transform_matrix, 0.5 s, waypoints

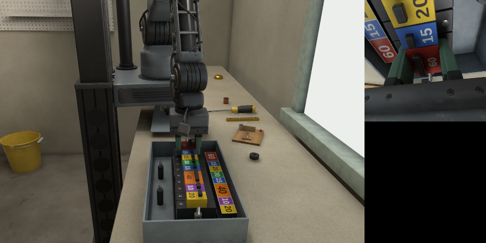R 89 -383 67, 0 0 -100, -99 13 0, 38. Base. Camera -51 -1038 404, 17 91 -37, 98 -18 1
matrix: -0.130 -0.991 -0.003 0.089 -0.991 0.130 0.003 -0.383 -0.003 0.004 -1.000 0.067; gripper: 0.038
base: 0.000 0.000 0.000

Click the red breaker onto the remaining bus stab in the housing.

matrix: -0.125 -0.992 -0.003 0.090 -0.992 0.125 0.002 -0.384 -0.001 0.003 -1.000 0.070; gripper: 0.049
base: 0.000 0.000 0.001
